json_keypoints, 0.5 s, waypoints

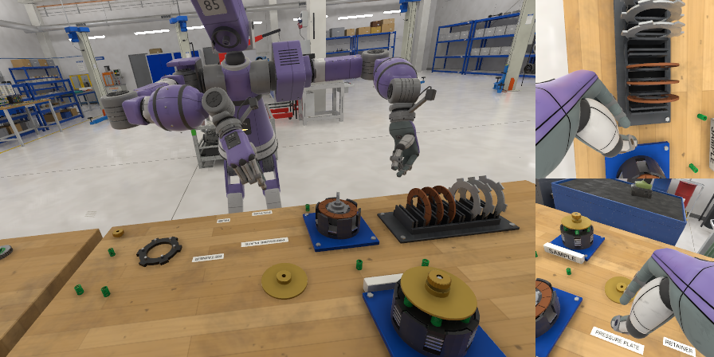R 533 48 169, 0 37 -93, 100 0 0, 9, tips 15 29 124, 15 64 126, 6 44 74, -10 40 66. L 486 415 139, 58 -61 -54, 14 -57 81, 5, tips 15 -32 125, 16 -60 125, 6 -43 74, -10 -40 66. Base. Camera 1115 47 440, -91 2 -41, 7 99 -9
{"right": {"points": [532.7, 2.7, 280.2, 518.2, 47.5, 168.8, 547.6, 47.6, 168.9], "thumb": [15.3, 29.2, 124.4], "index": [15.4, 63.6, 125.6], "middle": [6.3, 43.8, 74.3], "ring": [-10.0, 40.2, 66.0]}, "left": {"points": [416.3, 488.0, 203.4, 487.8, 407.5, 148.9, 484.3, 421.6, 129.1], "thumb": [14.8, -32.4, 124.6], "index": [15.5, -60.5, 125.2], "middle": [5.9, -43.5, 74.5], "ring": [-10.0, -40.0, 65.7]}, "base": [0.0, 0.0, 0.000]}

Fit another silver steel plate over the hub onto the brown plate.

{"right": {"points": [532.5, 2.5, 280.0, 518.1, 47.3, 168.7, 547.3, 47.4, 168.7], "thumb": [15.3, 29.4, 124.2], "index": [15.2, 64.1, 125.7], "middle": [6.2, 43.9, 74.7], "ring": [-10.3, 40.2, 66.6]}, "left": {"points": [471.0, 541.1, 266.7, 513.0, 494.1, 163.8, 509.0, 516.7, 154.8], "thumb": [14.8, -32.5, 124.5], "index": [15.1, -60.6, 125.1], "middle": [5.7, -43.5, 74.6], "ring": [-10.0, -40.0, 65.8]}, "base": [0.0, 0.1, 0.000]}
